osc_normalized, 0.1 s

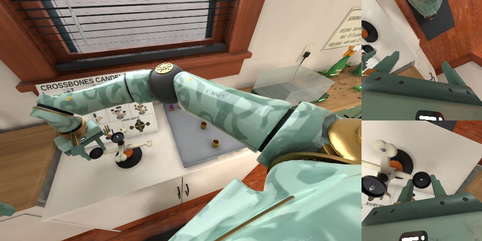R 534 60 116, 0 1 -100, -19 98 1, 44. L 352 240 263, 0 0 -100, -45 89 0, 110. Base. Head -37 48. Camera 154 -47 552, 54 -40 -74, -60 -80 0

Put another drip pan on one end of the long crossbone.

[0.042, 0.005, -0.008, 0.000, 0.000, 0.000, 0.29, 0.000, 0.000, 0.000, 0.000, 0.000, 0.000, -1.00, 0.000, 0.000, 0.000, 0.000, 0.000]
